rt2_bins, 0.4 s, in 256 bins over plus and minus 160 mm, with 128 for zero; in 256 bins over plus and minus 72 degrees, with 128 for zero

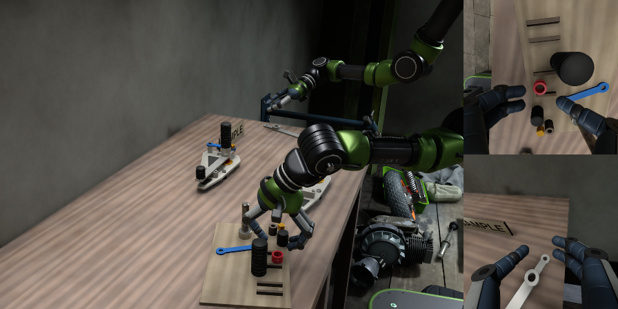R 664 -367 81, 81 12 -58, 14 -99 -1, 36, tips 0 -27 145, 12 26 146, -12 26 146. L 500 430 48, 0 0 -100, 100 -2 0, 42, tips 0 30 129, 12 -29 131, -12 -29 131. Base. Camera 396 1188 596, 24 -88 -41, -97 -26 0

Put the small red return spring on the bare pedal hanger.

0 128 128 128 128 128 128 183 128 128 128 128 128 128 128 128 128 127 128 112 128 128 128 194 128 124 128 128 132 128 128 133 128 128 128 128
